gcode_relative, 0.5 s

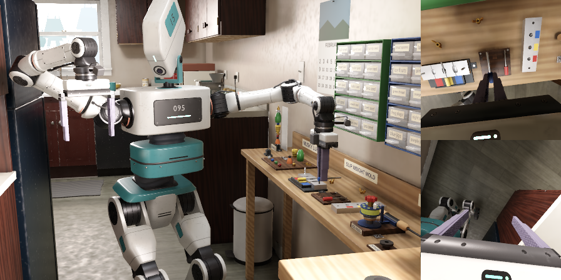R 281 -383 276, 0 0 -100, 0 -100 0, 128. L 523 374 79, 1 0 -100, 93 -37 1, 13. Base. Camera 1605 -787 510, -83 53 -19, 54 84 -1

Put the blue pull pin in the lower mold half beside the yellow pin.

T2 G91 G1 X-99.7 Y28.6 Z-5.6 A-0.2 B-0.1 C-0.7 S9.0
